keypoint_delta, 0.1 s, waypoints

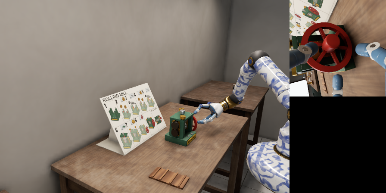R 329 518 1299, -88 44 -19, 48 81 -33, 63, tips 0 -41 147, 33 19 147, -34 19 147. Base. Camera 1402, 0 28 96, 100 -1 0

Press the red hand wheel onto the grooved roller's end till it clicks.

R551465455502513549506521546t500500500i502502500m497502500 B500500500
